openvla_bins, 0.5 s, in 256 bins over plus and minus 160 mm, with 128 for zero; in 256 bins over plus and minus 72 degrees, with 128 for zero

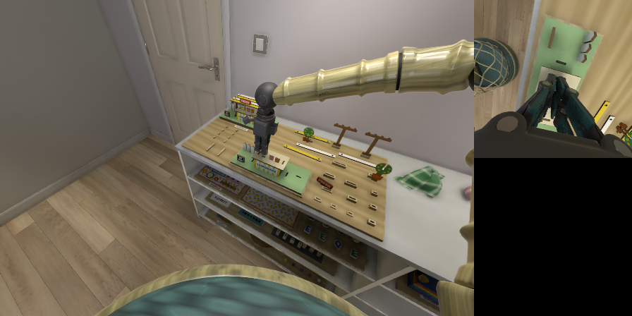R 103 -42 761, 0 72 70, 54 -59 61, 5. Base. Head 9 44. Camera 630, 0 -72 -69

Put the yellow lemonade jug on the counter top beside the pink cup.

129 130 128 128 128 128 0 128 128 128 128 128
